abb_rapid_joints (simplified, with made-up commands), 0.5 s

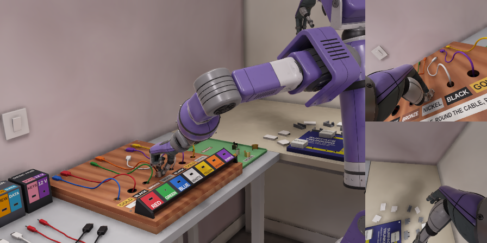R joints 134 27 -93 16 -92 106 -171, 562 -368 437, -44 18 -88, 83 -29 -47, 96, tips 15 -12 123, 21 106 124, 4 106 125, -13 107 122. L joints 65 91 -84 113 8 -40 102, 421 467 63, 22 4 -97, -87 -44 -22, 0, tips 15 -40 124, 16 -54 125, 7 -44 66, -10 -41 59. Torso joints 489. Base. Camera -763 1141 645, 80 -52 -29, -55 -83 -5
T_ROB_R: MoveAbsJ [134.4,26.6,-93.2,16.2,-92.1,106.1,-171.3], v10, fine, tool0;
T_ROB_R: g_MoveTo 96.0;
T_ROB_R: Set_thumb [15.0,-12.1,123.0];
T_ROB_R: Set_index [21.1,105.7,124.2];
T_ROB_R: Set_middle [4.0,106.3,125.3];
T_ROB_R: Set_ring [-12.5,106.7,121.6];
T_ROB_L: MoveAbsJ [65.2,91.5,-84.4,113.3,8.0,-39.7,102.4], v10, fine, tool0;
T_ROB_L: g_MoveTo 0.0;
T_ROB_L: Set_thumb [15.1,-40.4,124.0];
T_ROB_L: Set_index [16.4,-53.8,125.1];
T_ROB_L: Set_middle [6.6,-44.1,66.5];
T_ROB_L: Set_ring [-10.2,-41.3,59.4];
Set_torso [489.2];
Set_base [0.0,0.0,0.0];

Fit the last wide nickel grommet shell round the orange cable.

T_ROB_R: Set_thumb [14.9,-12.0,123.1];
T_ROB_L: MoveAbsJ [65.1,91.4,-84.3,111.9,8.7,-37.4,103.5], v20, fine, tool0;
T_ROB_L: Set_thumb [15.9,-45.6,122.3];
T_ROB_L: Set_index [17.3,-48.4,123.2];
T_ROB_L: Set_middle [6.5,-44.0,66.3];
T_ROB_L: Set_ring [-10.2,-41.4,59.3];
Set_base [0.2,0.1,0.0];
